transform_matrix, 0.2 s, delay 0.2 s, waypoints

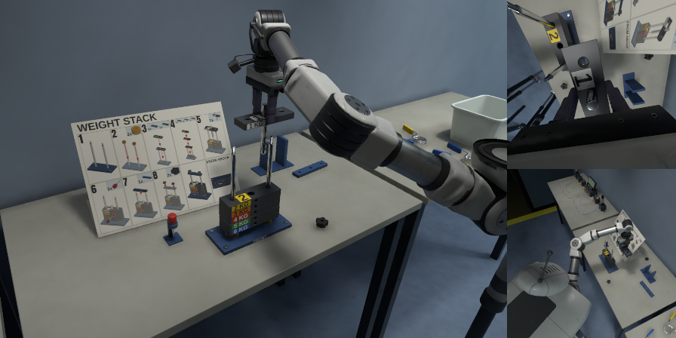R 782 -73 292, 1 0 -100, 88 -48 1, 50. Base. Camera 396 773 652, 38 -79 -49, -89 -45 4
matrix: 0.480 0.877 0.007 0.782 0.877 -0.480 -0.002 -0.073 0.002 0.007 -1.000 0.292; gripper: 0.050
base: 0.000 0.000 0.000

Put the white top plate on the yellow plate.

matrix: 0.478 0.878 0.018 0.764 0.878 -0.478 0.010 0.029 0.017 0.011 -1.000 0.312; gripper: 0.040
base: 0.001 0.000 0.000
